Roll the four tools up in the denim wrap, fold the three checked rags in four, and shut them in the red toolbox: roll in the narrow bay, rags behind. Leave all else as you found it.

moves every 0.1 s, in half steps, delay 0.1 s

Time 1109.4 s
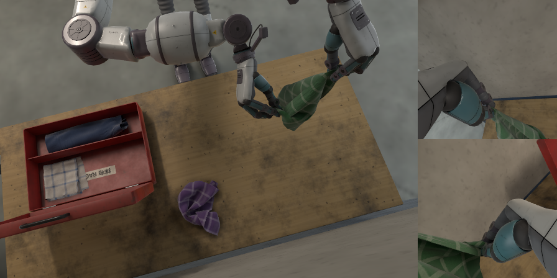C573 R545714342576549457445514418000t522552654i530565656m506561654e406698392 L572662342500599487433509574000t521450653i530436655m505444652e598657465

hold
hold
hold
hold
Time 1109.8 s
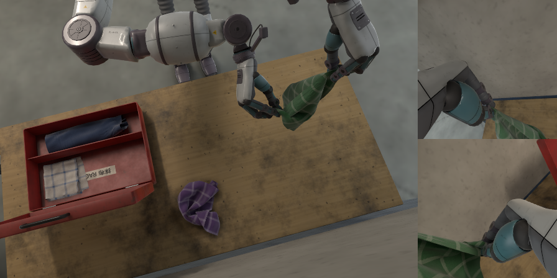C573 R545714342576549457445514418000t522552654i530565656m506561654e406698392 L572662342500599487433509574000t521450653i530436655m505444652e598657465

hold
hold
hold
hold
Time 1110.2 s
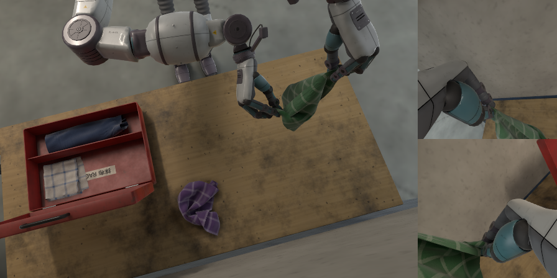C573 R545714342576549457445514418000t522552654i530565656m506561654e406698392 L572662342500599487433509574000t521450653i530436655m505444652e598657465

hold
hold
hold
hold
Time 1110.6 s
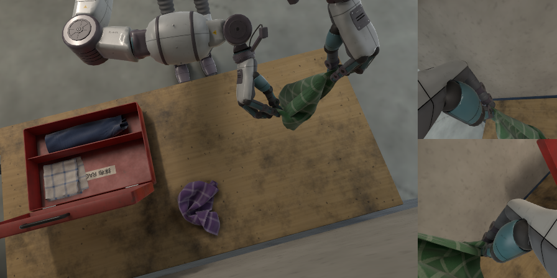C573 R545714342576549457445514418000t522552654i530565656m506561654e406698392 L572662342500599487433509574000t521450653i530436655m505444652e598657465

hold
hold
hold
hold
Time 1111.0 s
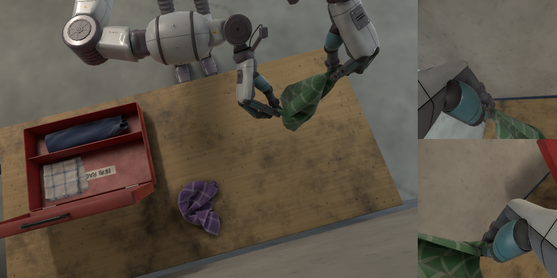C573 R545714342576549457445514418000t522552654i530565656m506561654e406698392 L572662342500599487433509574000t521450653i530436655m505444652e598657465

hold
hold
hold
hold
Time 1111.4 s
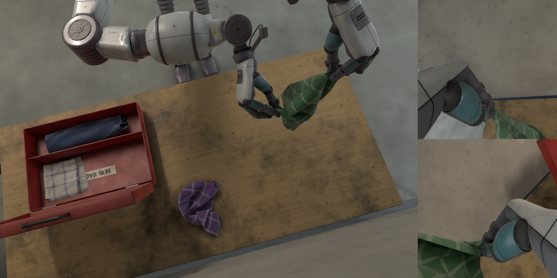C573 R545714342576549457445514418000t522552654i530565656m506561654e406698392 L572662342500599487433509574000t521450653i530436655m505444652e598657465

hold
hold
hold
hold
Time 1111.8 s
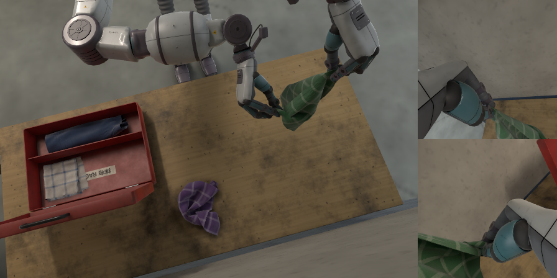C573 R545714342576549457445514418000t522552654i530565656m506561654e406698392 L572662342500599487433509574000t521450653i530436655m505444652e598657465

hold
hold
hold
hold
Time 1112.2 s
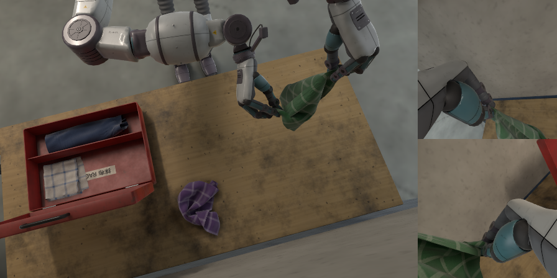C573 R545714342576549457445514418000t522552654i530565656m506561654e406698392 L572662342500599487433509574000t521450653i530436655m505444652e598657465

hold
hold
hold
hold
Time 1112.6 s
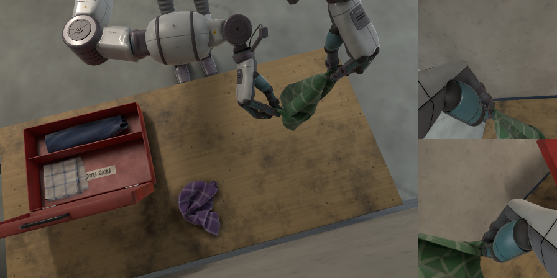C573 R545714342576549457445514418000t522552654i530565656m506561654e406698392 L572662342500599487433509574000t521450653i530436655m505444652e598657465

hold
hold
hold
hold
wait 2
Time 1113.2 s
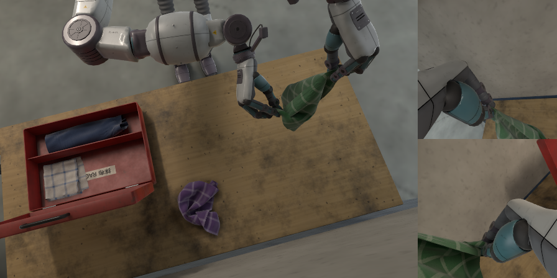C573 R545714342576549457445514418000t522552654i530565656m506561654e406698392 L572662342500599487433509574000t521450653i530436655m505444652e598657465

hold
hold
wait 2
R499502497t504532486i498477490m501493496
R504502498t502517492i499489495m500502498
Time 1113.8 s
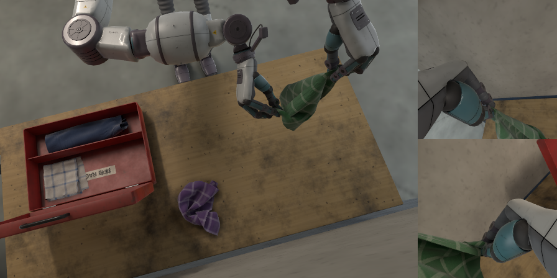C573 R545714342576549457445514418000t522552654i530565656m506561654e406698392 L572662342500599487433509574000t521450653i530436655m505444652e598657465

R508500498t500495498i499507499m500513500
R513500499t499481500i499517500m500516501
R513498499t500479501i499519500m500517501
Rt500483501i500514499m500512501
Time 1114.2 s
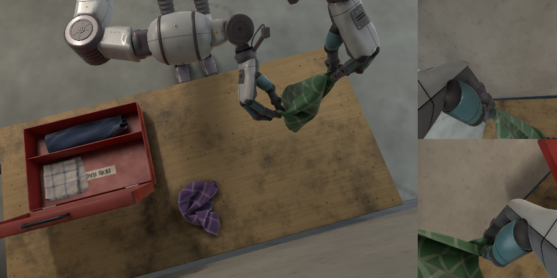C573 R547714342576549457445514418004t522547652i530571655m506572654e408698392 L572662342500599487433509574000t521450653i530436655m505444652e598657465

R503496499t500494500i500505499
Rt500500499i500500499m500502500
Rt500501500i500499500
Rt500501500
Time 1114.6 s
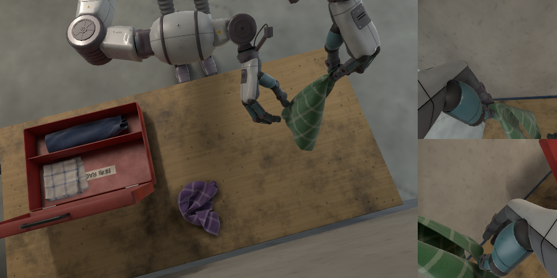C573 R548713342576549457445514418032t521532653i530584654m506584655e410698392 L572661342500599487433509574000t521450653i530436655m505444652e598656465

hold
hold
hold
hold
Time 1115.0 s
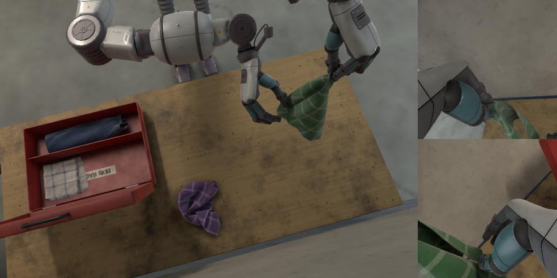C573 R548713342576549457445514418030t521532653i530583654m506583654e410698392 L572661342500599487433509574000t521450653i530436655m505444652e598656465

R499502502498502499500
R495504504497502501500e497520501
R490508510496500499500e493534503
R485510514492500497500e488540504
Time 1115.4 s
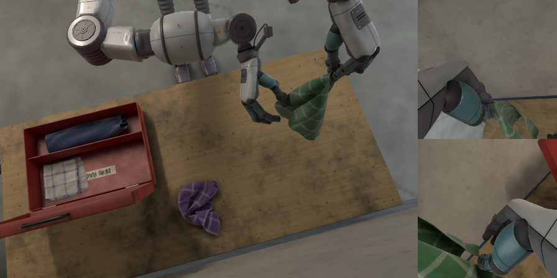C573 R548714342576549456444513418030t521532653i530583654m506583654e410699392 L572661342500599487433509574000t521450653i530436655m505444652e598657465

R482512519489502498500e487550505
R481518521489502498500e485562507
R481516521488502496500e486568510
R479516520488502496500e485566511
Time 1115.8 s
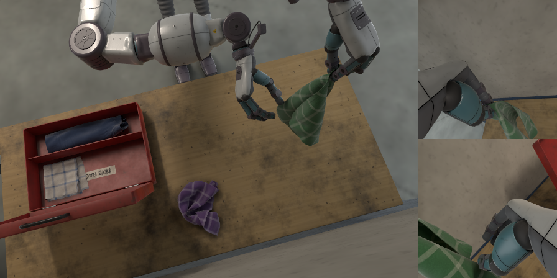C573 R544716345576545453444509418030t521533653i530583654m506583654e407709393 L571662342500599487433509574000t521450653i530436655m505444652e598657465

R482514519488502496500e485558511
R483512517491502496500e488546511
R489508512492500497500e490538510
R493508507e496532509
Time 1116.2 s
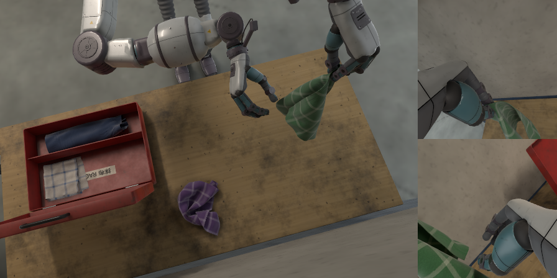C573 R540718349576539449443504418030t521533653i530583654m506583654e404720395 L572661342500599487433509574000t521450653i530436655m505444652e598657465

hold
hold
hold
hold
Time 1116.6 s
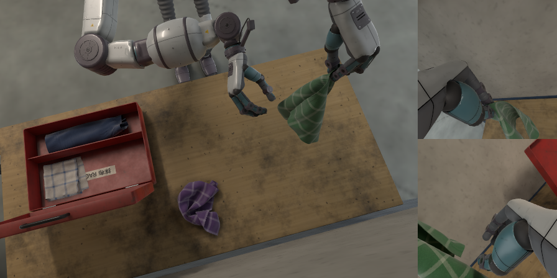C573 R539719350577538448443503418030t521533653i530583654m506583654e403724396 L572661342500599487433509574000t521450653i530436655m505444652e598656465

hold
hold
hold
hold
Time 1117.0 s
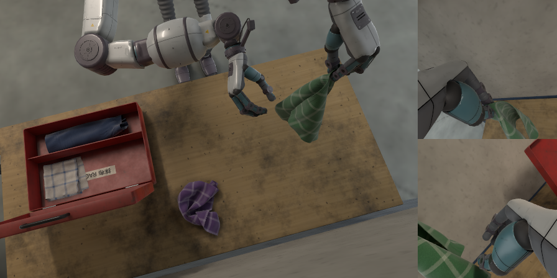C573 R539719350577538448443503418030t521533653i530583654m506583654e403724396 L572662342500599487433509574000t521450653i530436655m505444652e598656465

hold
hold
hold
hold
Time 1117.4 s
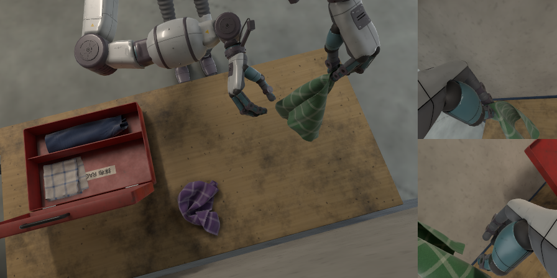C573 R539719350577538448443503418030t521533653i530583654m506583654e403724396 L572662342500599487433509574000t521450653i530436655m505444652e598656465

hold
hold
hold
hold
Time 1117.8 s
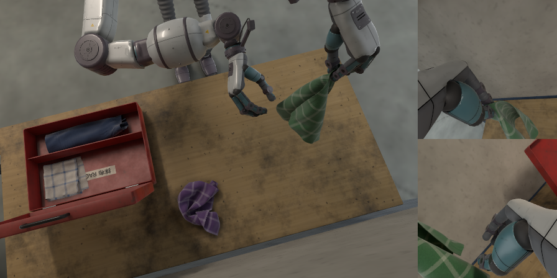C573 R539719350577538448443503418030t521533653i530583654m506583654e403724396 L572662342500599487433509574000t521450653i530436655m505444652e598656465

hold
hold
hold
hold
